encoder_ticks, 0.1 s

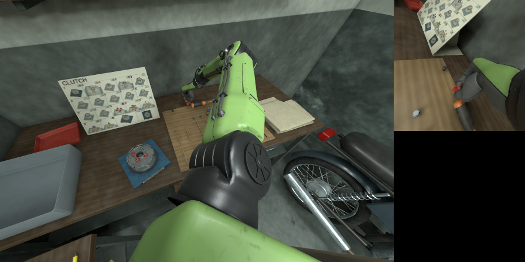R joints -52 100 58 34 106, 405 -651 81, 1 9 -100, 100 -6 0, 5, tips 15 32 124, 16 59 126, 7 45 67, -10 41 59. Torso joints 725. Base. Head -66 52. Camera 81 -69 623, 25 -56 -79, -91 -41 0
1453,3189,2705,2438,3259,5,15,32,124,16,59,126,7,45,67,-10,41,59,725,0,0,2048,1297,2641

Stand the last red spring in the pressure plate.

1464,3218,2803,2356,3264,0,15,40,123,17,52,124,7,44,67,-10,41,59,725,0,0,2048,1297,2641
